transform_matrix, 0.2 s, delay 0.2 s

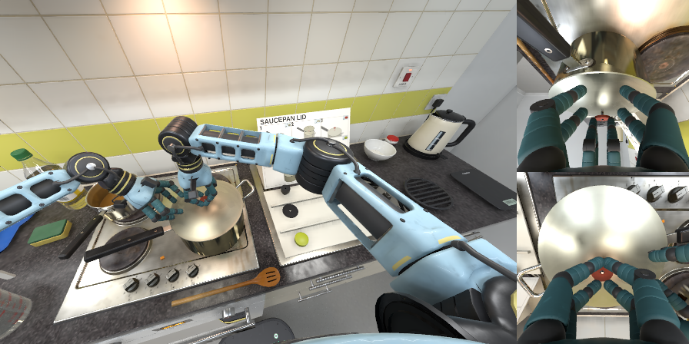R 484 59 186, -1 -1 -100, 1 100 -1, 0, tips 20 -5 130, 19 7 130, -19 9 130, -19 -10 131. L 488 145 173, -2 -57 -82, 100 -4 0, 44, tips 19 30 131, 19 -30 131, -19 -30 131, -19 30 131. Base. Camera 133 -19 616, 68 -19 -71, -26 -97 0
right matrix: -1.000 0.009 -0.006 0.484 0.009 1.000 -0.006 0.059 0.006 -0.006 -1.000 0.186; gripper: 0.000; thumb: 0.020 -0.005 0.130; index: 0.019 0.007 0.130; middle: -0.019 0.009 0.130; ring: -0.019 -0.010 0.131
left matrix: 0.032 0.999 -0.023 0.488 0.820 -0.039 -0.570 0.145 -0.571 0.000 -0.821 0.173; gripper: 0.044; thumb: 0.019 0.030 0.131; index: 0.019 -0.030 0.131; middle: -0.019 -0.030 0.131; ring: -0.019 0.030 0.131
base: 0.000 0.000 0.000

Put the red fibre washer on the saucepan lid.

right matrix: -1.000 0.009 -0.005 0.484 0.009 1.000 -0.005 0.059 0.005 -0.005 -1.000 0.175; thumb: 0.019 0.000 0.128; index: 0.019 -0.003 0.125; middle: -0.019 0.000 0.126; ring: -0.019 0.001 0.126
left matrix: 0.032 0.999 -0.023 0.488 0.821 -0.039 -0.570 0.145 -0.570 0.000 -0.821 0.173; ring: -0.019 0.029 0.131
